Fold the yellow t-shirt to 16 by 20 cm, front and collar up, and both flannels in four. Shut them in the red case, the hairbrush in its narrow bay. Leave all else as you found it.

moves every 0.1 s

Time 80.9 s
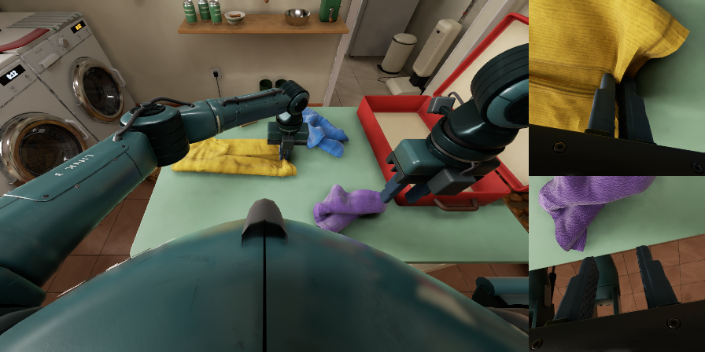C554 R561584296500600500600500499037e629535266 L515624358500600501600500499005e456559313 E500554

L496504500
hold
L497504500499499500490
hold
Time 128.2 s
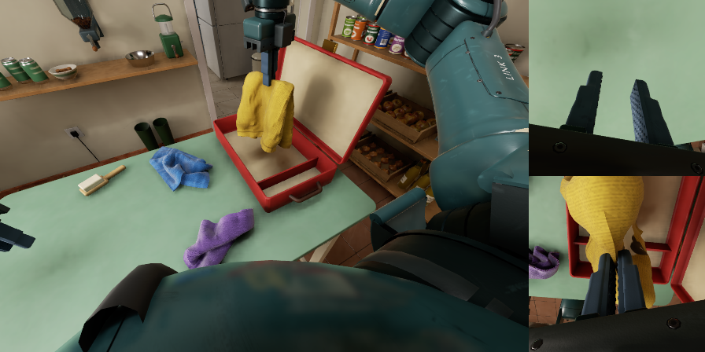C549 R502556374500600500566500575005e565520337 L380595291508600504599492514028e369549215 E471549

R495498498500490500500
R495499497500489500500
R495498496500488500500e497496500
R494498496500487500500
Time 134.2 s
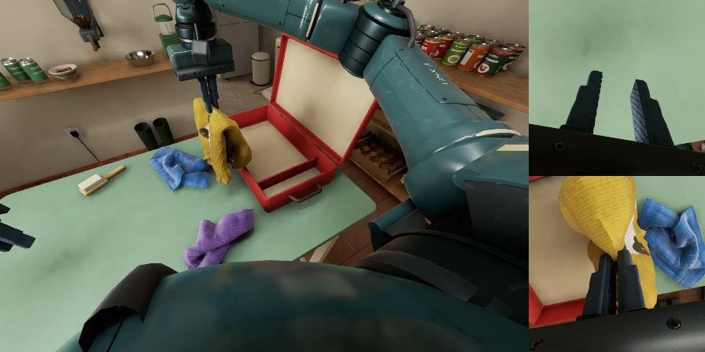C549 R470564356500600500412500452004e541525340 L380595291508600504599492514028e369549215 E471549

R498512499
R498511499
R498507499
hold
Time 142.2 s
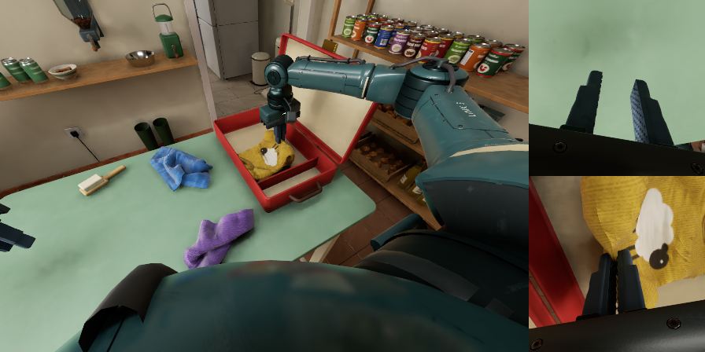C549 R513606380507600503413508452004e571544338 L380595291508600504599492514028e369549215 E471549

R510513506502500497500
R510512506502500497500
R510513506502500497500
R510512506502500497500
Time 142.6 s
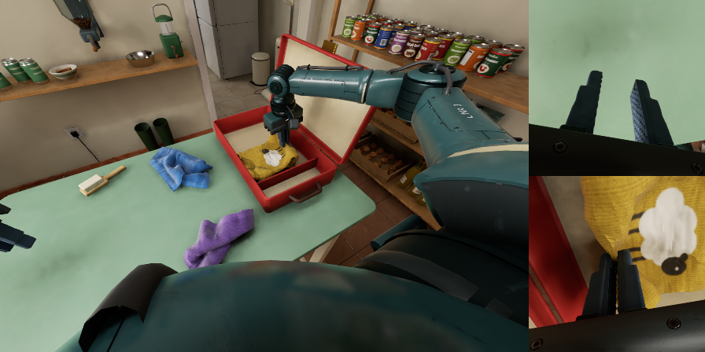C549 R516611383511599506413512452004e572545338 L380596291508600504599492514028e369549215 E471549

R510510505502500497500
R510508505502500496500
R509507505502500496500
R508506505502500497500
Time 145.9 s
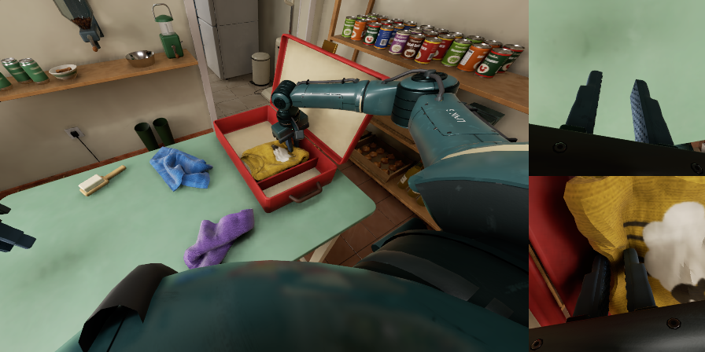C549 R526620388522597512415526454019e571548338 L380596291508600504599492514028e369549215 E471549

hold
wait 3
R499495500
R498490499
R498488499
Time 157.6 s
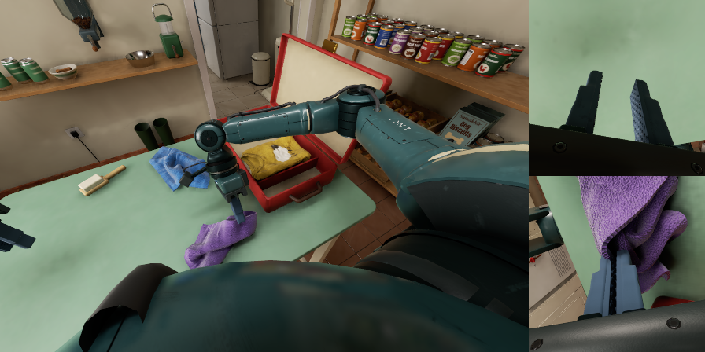C549 R485614313524587456458550576002e546555340 L380595291508600504599492514028e369549215 E471549

R499496500502500501500
R499492500503500502500
R498488500504500502500
R498488500504500502500
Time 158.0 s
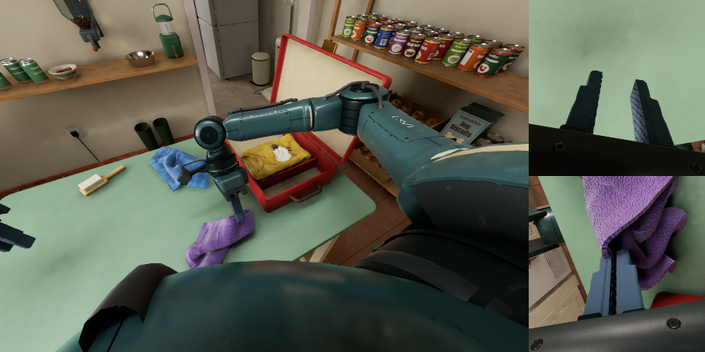C549 R485612313522588459457547577002e547554341 L380595291508600504599492514028e369549215 E471549

R498487500505500503500
R498485501505500503500
R497483501506500503500e502486502
R496482500507500504500e502484502
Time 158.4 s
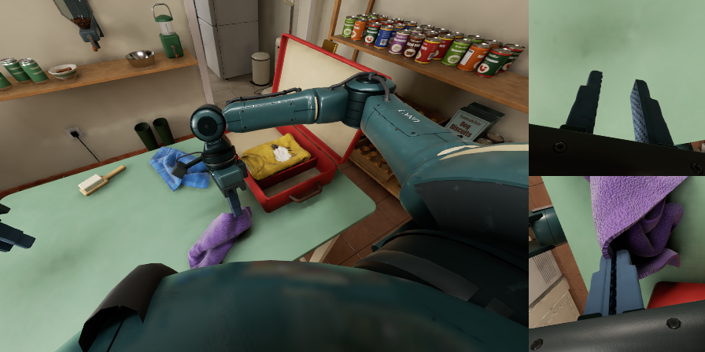C549 R484606313519592465456540580002e548549341 L380595291508600504599492514028e369549215 E471549

R495481499507500504500
R494479499506500504500
R493477498506500503500
R492475497505500503500
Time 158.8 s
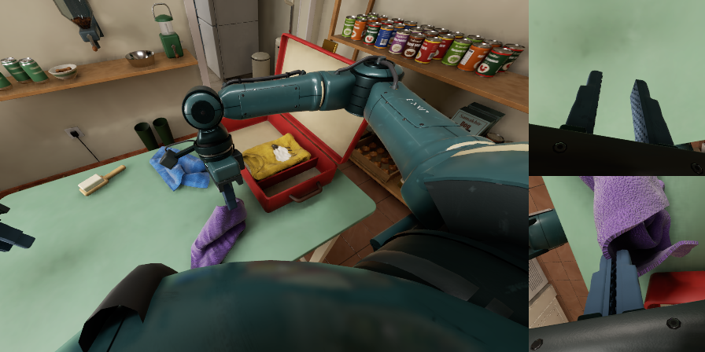C549 R481596313513596476454528584002e547543342 L380595291508600504599492514028e369549215 E471549

R489474497505500503500
R487473496505500503500
R486472495506500503500
R485472495506500503500
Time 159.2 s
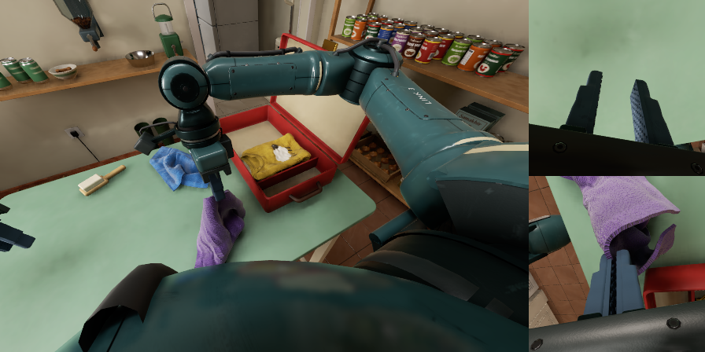C549 R476585311509598483453519586002e543537342 L380595291508600504599492514028e369549215 E471549

R484472495506500503500
R483473495506500503500
R483474495505500503500e484481496
R484476495504500503500e485481495
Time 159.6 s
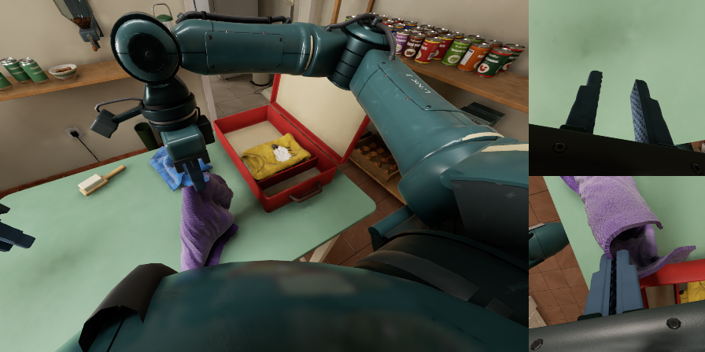C549 R470575309505599491452511587002e536529341 L380595291508600504599492514028e369549215 E471549

R484477495503500502500e486483495
R484478496502500502500
R483480497502500502500
R484483497502500501500
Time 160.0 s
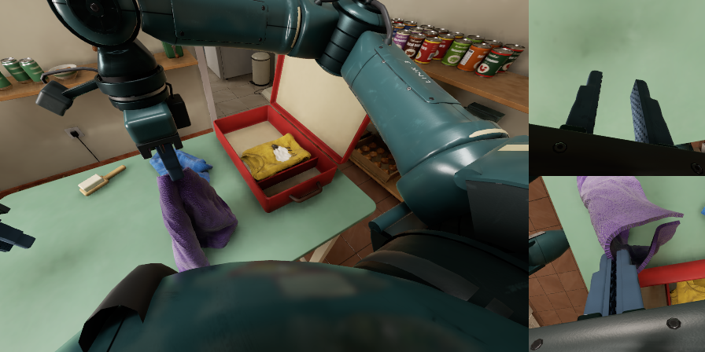C549 R462564307502600495452505587002e530523338 L380595291508600504599492514028e369549215 E471549

R485484497502500501500
R486485497502500501500
R488487498502500501500
R489489499502500501500
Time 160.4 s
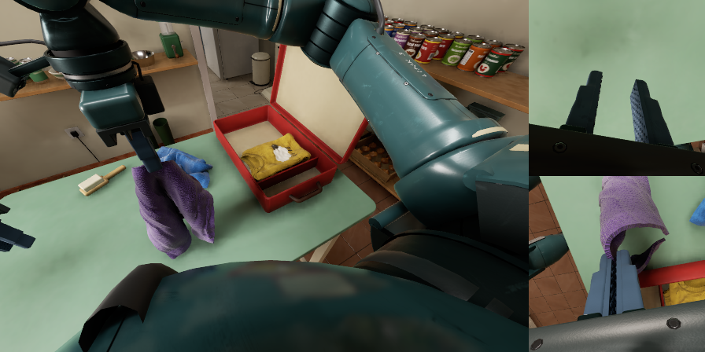C549 R457558306501600497452503588002e524519336 L380595291508600504599492514028e369549215 E471549

R489491499
R490491498501500501500
R491492498501500501500
R492493499501500501500
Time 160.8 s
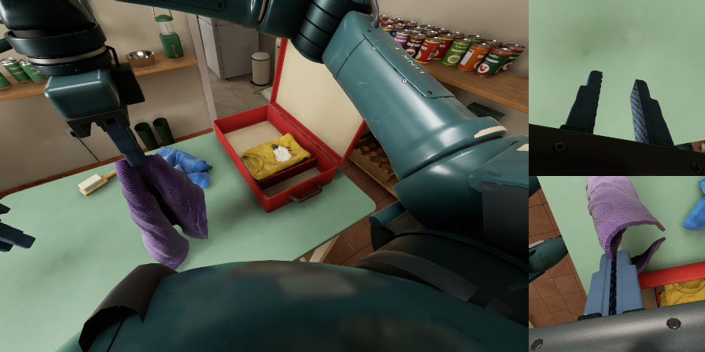C549 R453554306500600499452501588002e520517334 L380595291508600504599492514028e369549215 E471549

R495496500
R498498500
hold
hold
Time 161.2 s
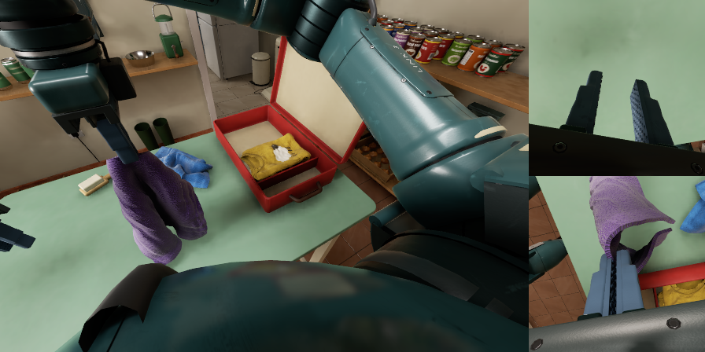C549 R451553306500600500452500588002e519516333 L380595291508600504599492514028e369549215 E471549

hold
E512499
E539497
E573494
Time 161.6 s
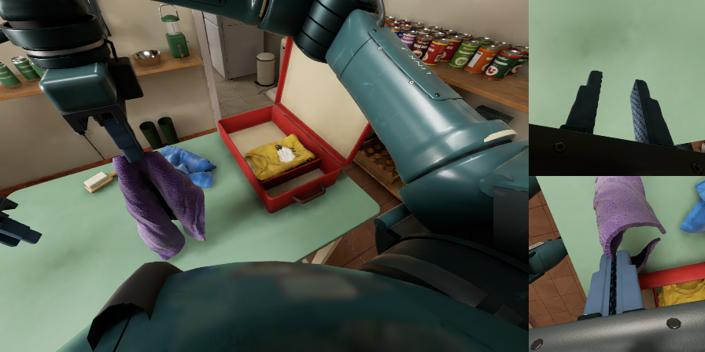C549 R452553307500600500454500589002e521516332 L382595294508600504599492512028e369549218 E473549

E602492
E614491
R500500500501500500500 E607492
E581494
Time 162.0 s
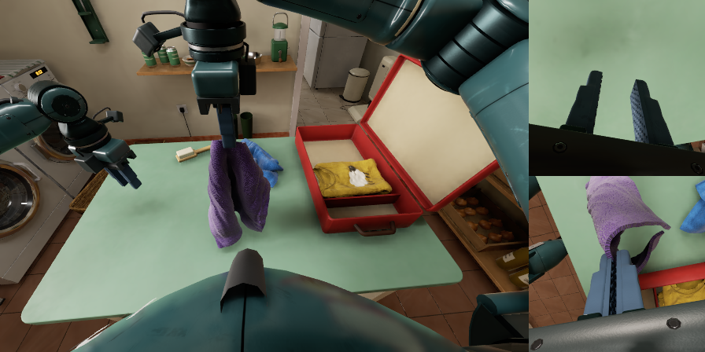C547 R490553319500600500498500600002e563517312 L421596339509600500594492466028e375550277 E499547

hold
hold
hold
hold
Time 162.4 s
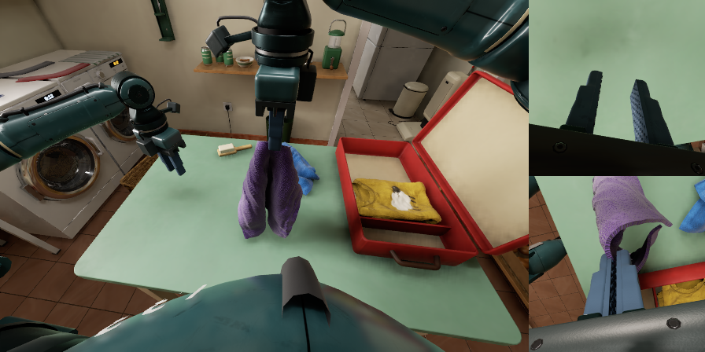C546 R504554319500600500514500599002e575517300 L439596350509600499587492452028e384550296 E508546

hold
hold
hold
hold
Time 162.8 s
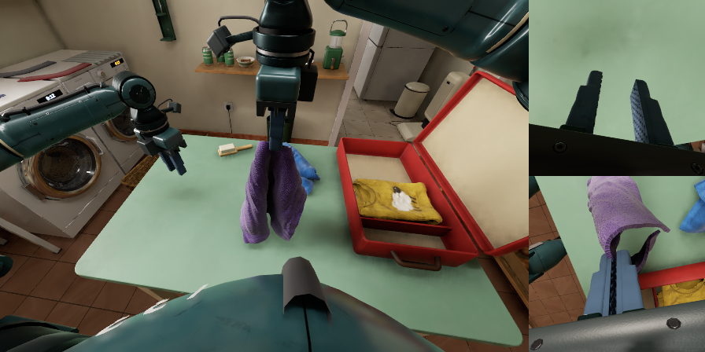C546 R505554319500600500515500599002e575517300 L440596350509600499587492451028e384550296 E509546

hold
hold
hold
hold
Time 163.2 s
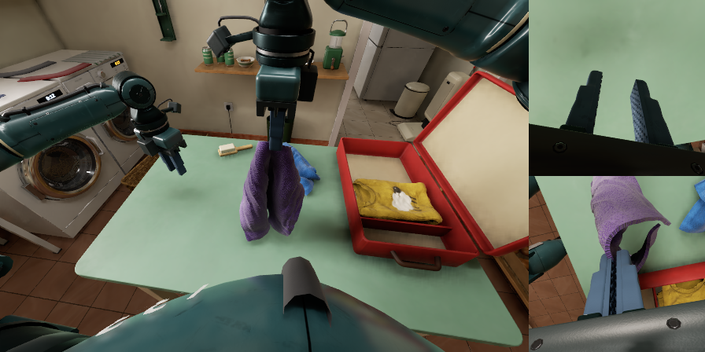C546 R505554319500600500515500599002e575517300 L440596350509600499587492451028e384550296 E509546

hold
hold
hold
hold
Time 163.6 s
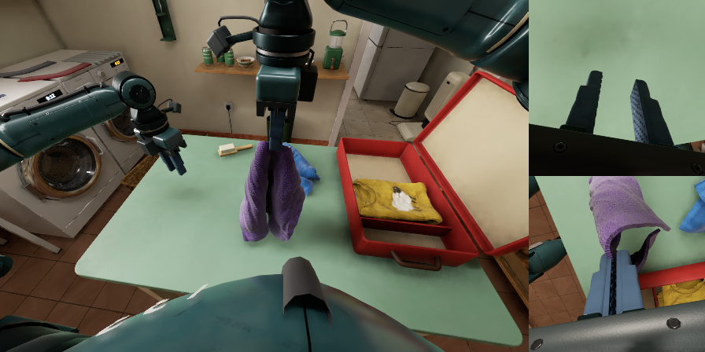C546 R505554319500600500515500599002e575517300 L440596350509600499587492451028e384550296 E509546

hold
hold
hold
hold
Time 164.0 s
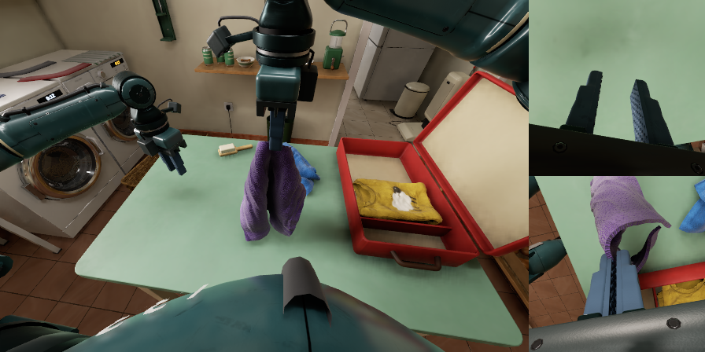C546 R505554319500600500515500599002e575517300 L440596350509600499587492451028e384550296 E509546

hold
hold
hold
hold
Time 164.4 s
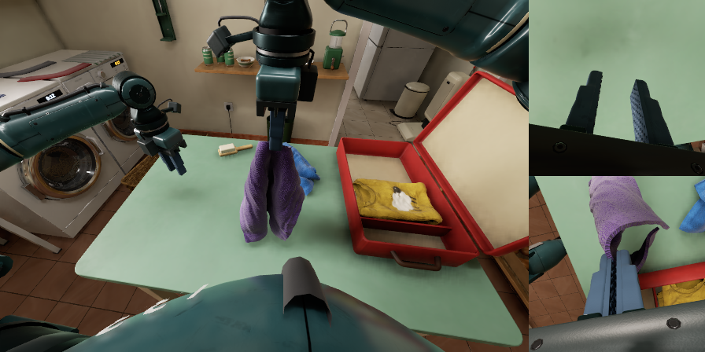C546 R505554319500600500515500599002e575517300 L440596350509600499587492451028e384550296 E509546

hold
hold
hold
hold
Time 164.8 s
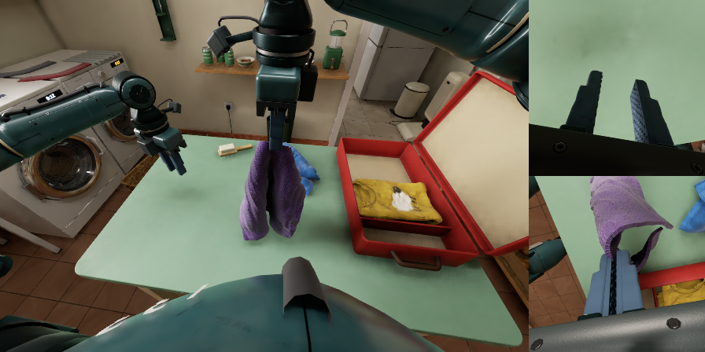C546 R505554319500600500515500599002e575517300 L440596350509600499587492451028e384550296 E509546

hold
hold
hold
hold
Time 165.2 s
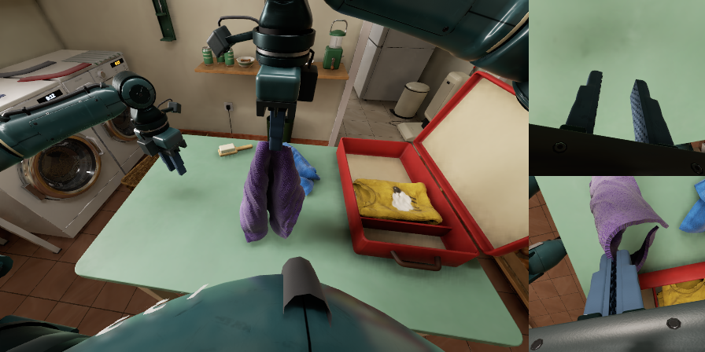C546 R505554319500600500515500599002e575517300 L440596350509600499587492451028e384550296 E509546

hold
hold
hold
hold
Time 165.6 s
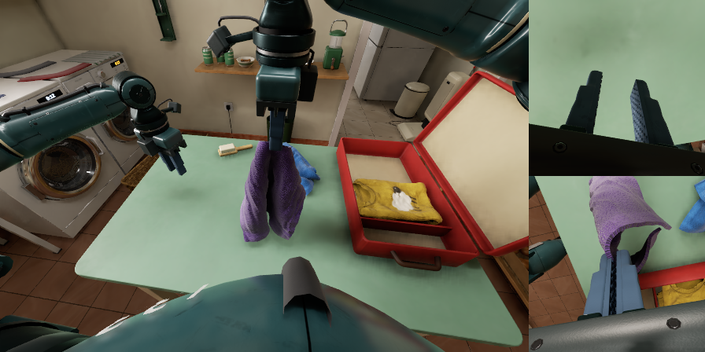C546 R505554319500600500515500599002e575517300 L440596350509600499587492451028e384550296 E509546

hold
hold
hold
hold
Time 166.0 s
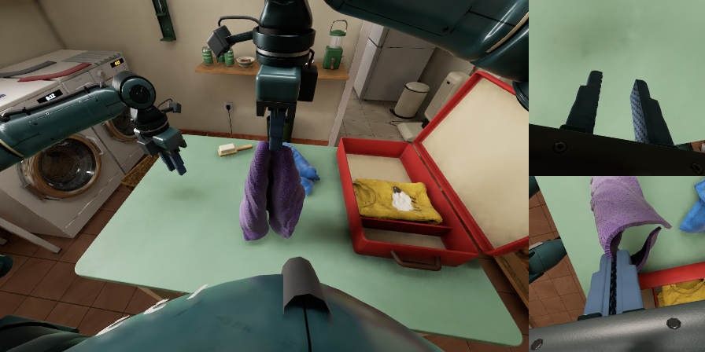C546 R505554319500600500515500599002e575517300 L440596350509600499587492451028e384550296 E509546

hold
R502500501500497500500 L501498499500502499500
R503500501500495500500 L503497497501504498500
R503500501500494500500 L504496496501505497500
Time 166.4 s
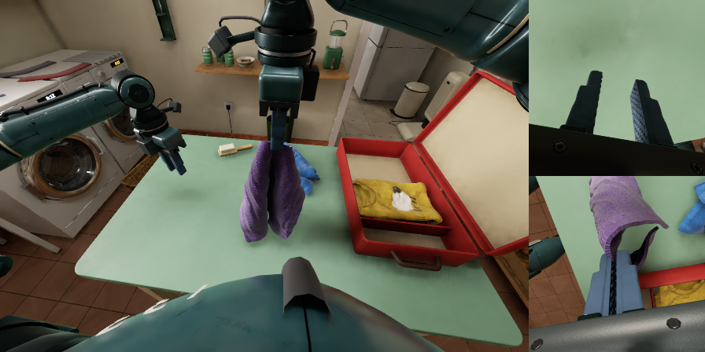C546 R505554319500600500512500599002e576517300 L440596350510600499586491450028e384550296 E509546

R503500500500493500500 L504496496501505496500
R504500501500492500500e503496498 L504495496501506496500
R504500501501491500500e505493496 L504495496501506496500
R505499501501490500500e504491496 L506494495501507496500
